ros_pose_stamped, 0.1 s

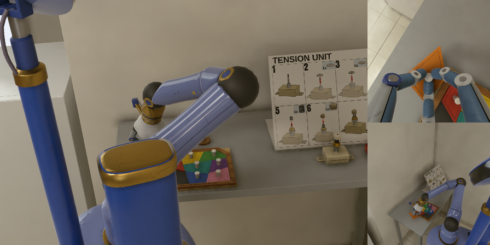R 421 -117 69, 42 11 -90, -19 -96 -21, 11, tips 0 -13 146, 12 7 146, -12 6 146. Camera -951 113 994, 82 -22 -52, -29 -95 -7
pose: {position: {x: 0.4214, y: -0.1171, z: 0.0688}, orientation: {x: -0.968, y: 0.117, z: -0.206, w: 0.084}}
gripper: {position: 0.0105}
thumb: {thumb_x: 0.0000, thumb_y: -0.0130, thumb_z: 0.1458}
index: {index_x: 0.0116, index_y: 0.0066, index_z: 0.1461}
middle: {middle_x: -0.0118, middle_y: 0.0065, middle_z: 0.1458}

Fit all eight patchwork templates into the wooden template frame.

pose: {position: {x: 0.3710, y: -0.1445, z: 0.0725}, orientation: {x: -0.975, y: 0.046, z: -0.194, w: 0.099}}
gripper: {position: 0.0000}
thumb: {thumb_x: 0.0000, thumb_y: -0.0098, thumb_z: 0.1447}
index: {index_x: 0.0063, index_y: 0.0035, index_z: 0.1431}
middle: {middle_x: -0.0060, middle_y: 0.0039, middle_z: 0.1428}
